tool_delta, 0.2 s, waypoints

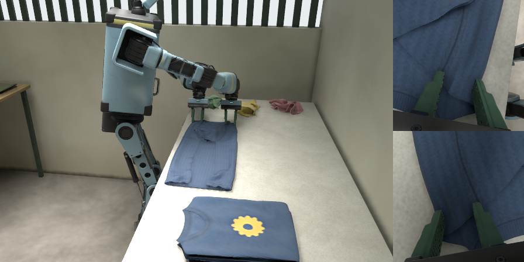R 189 721 1708, -5 88 -46, -99 1 14, 38. L 8 720 1729, -6 89 -46, -99 1 15, 39. Base. Camera 1540, 0 41 91, 100 0 0

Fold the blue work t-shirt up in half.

R499502501500500500497 L499497502501500500497 B500500500
